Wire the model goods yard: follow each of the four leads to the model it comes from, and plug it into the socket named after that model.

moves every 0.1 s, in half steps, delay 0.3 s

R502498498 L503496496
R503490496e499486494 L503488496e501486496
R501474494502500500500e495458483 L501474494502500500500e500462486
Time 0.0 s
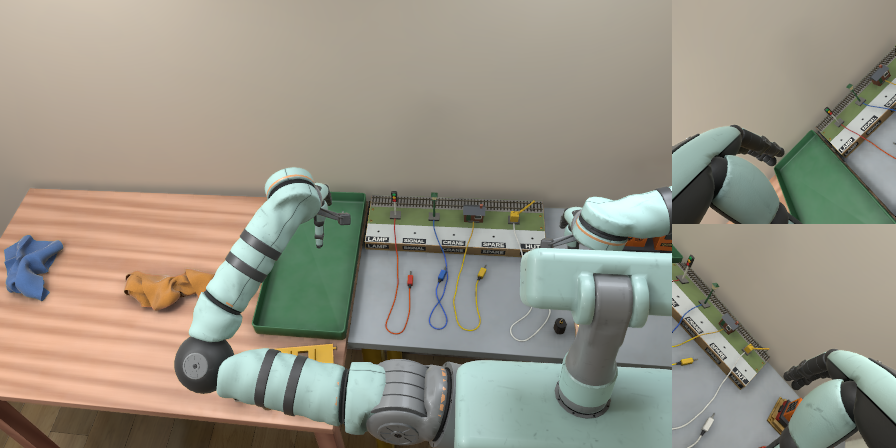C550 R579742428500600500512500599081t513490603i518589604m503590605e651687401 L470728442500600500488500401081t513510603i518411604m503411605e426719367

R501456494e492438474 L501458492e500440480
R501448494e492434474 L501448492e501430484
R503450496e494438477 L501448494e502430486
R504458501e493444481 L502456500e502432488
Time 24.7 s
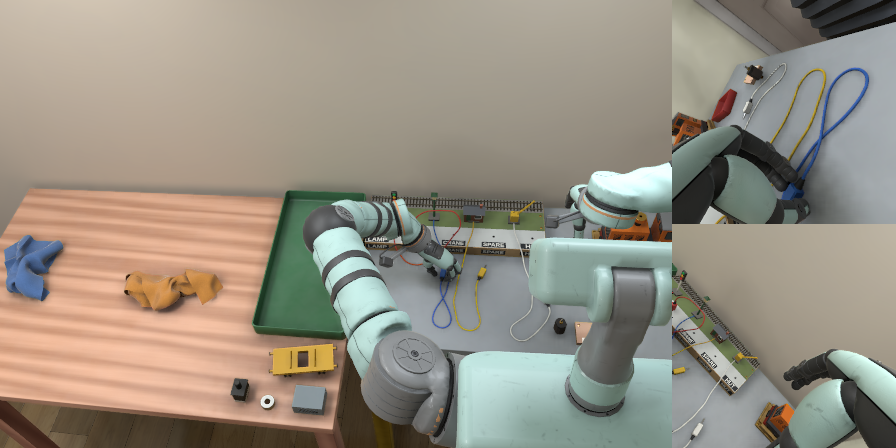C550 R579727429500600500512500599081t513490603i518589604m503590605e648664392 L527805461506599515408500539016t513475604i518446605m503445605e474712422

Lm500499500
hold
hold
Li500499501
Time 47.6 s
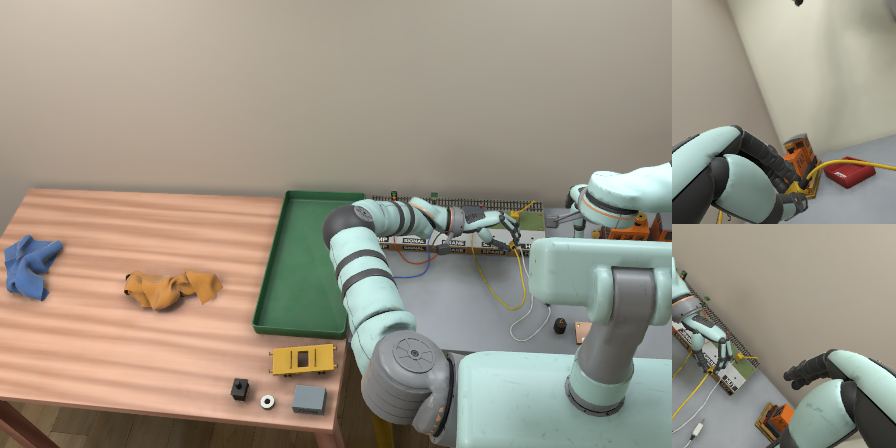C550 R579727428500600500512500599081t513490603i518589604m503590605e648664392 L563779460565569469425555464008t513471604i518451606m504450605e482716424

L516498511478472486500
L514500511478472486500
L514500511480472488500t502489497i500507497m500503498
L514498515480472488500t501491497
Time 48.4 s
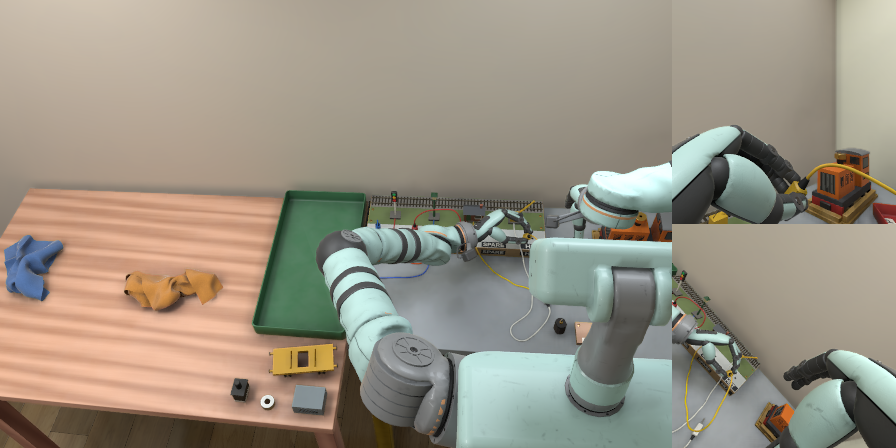C550 R579727428500600500512500599081t513490603i518589604m503590605e648664392 L571779466587545481459546421008t513471604i518451605m504450605e478728420

L507500518482470487500t502485494i499510496m500505498e501544482
L507502518482470489500t502485494i499511496
L507504516482470487500t502487496i499509497
L507508516482470487500t502486495i499510496
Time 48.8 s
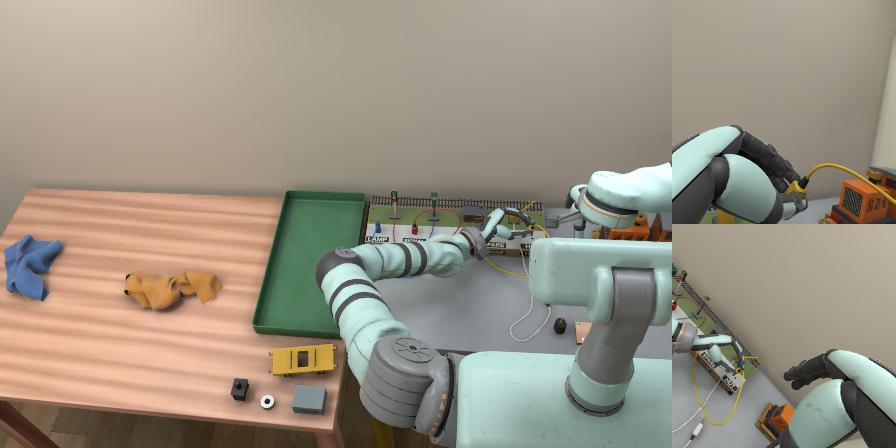C550 R579727428500600500512500599081t513490603i518589604m503590605e648664392 L574780471593535495482536409007t513470604i518451605m504450605e477737417

L505514515482470487500t502484495i499511496
L504520513482470487500t502485494
L504522511482470487500
L505522507484470487500
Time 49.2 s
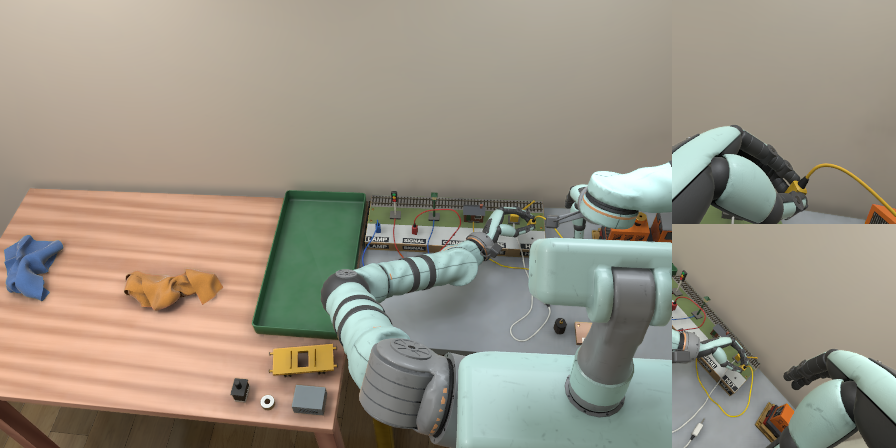C550 R579727428500600500512500599081t513490603i518589604m503590605e648664392 L575781475596526512506523403007t513470604i518451605m504450605e478747412

L503522505484470487500t501486495i499510496e531520495
L502520502486474489500
L502516500489480492500
L502512498495488495500t501490497i500508498m500503499
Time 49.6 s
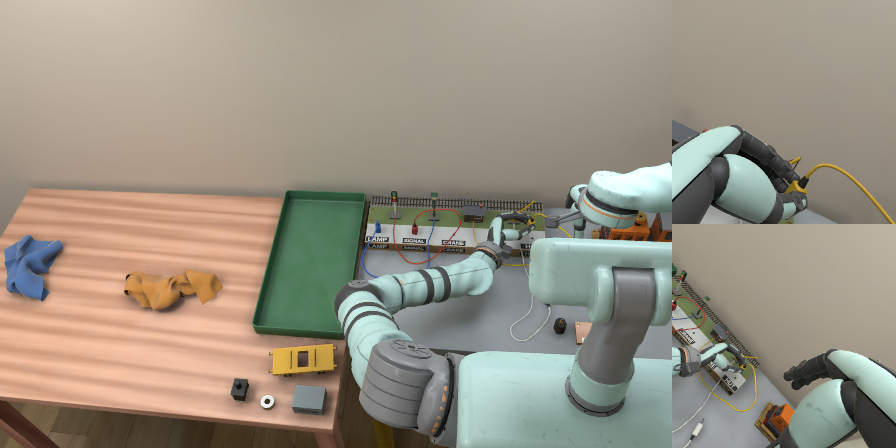C550 R579727428500600500512500599081t513490603i518589604m503590605e648664392 L576787478593519531530508405007t513470604i518451605m504450605e483753410

L500508498t501489497
hold
hold
Lt501490496i500507497
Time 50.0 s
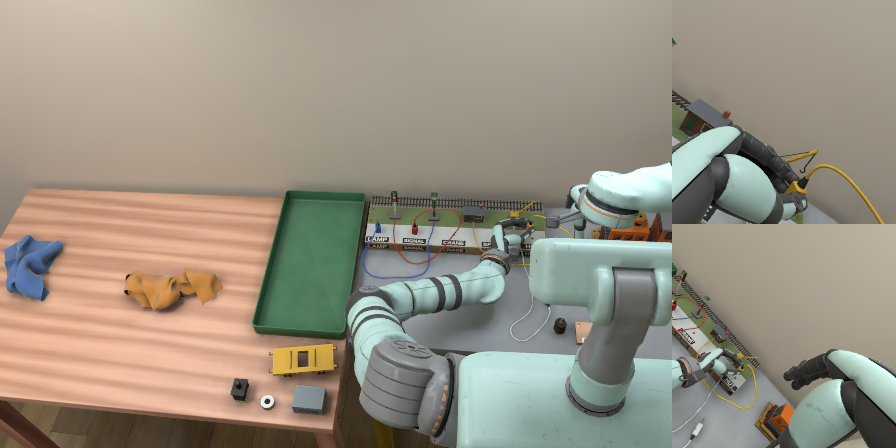C550 R579727428500600500512500599081t513490603i518589604m503590605e648664392 L576791479590517541541500409008t513471604i517451606m504450605e488756409

Lt501491497i500506497
L500498498t501493498i500505498m500502499
L507500497500500498500t501492498m500503499
L511500496t501490497i499507498
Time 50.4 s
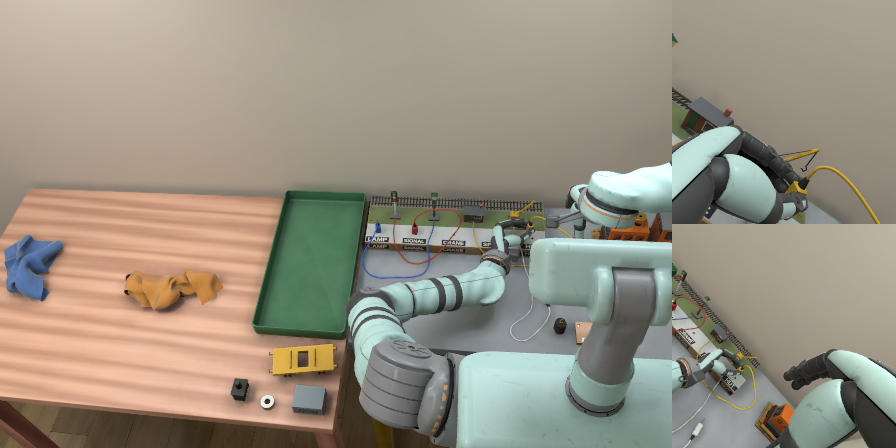C550 R579727428500600500512500599081t513490603i518589604m503590605e648664392 L576791479590517541541500409008t513471604i518451606m504450605e488757408

L511502496500500498500t501489496
L507504497m500504498
L503504496500500498500
L500504498
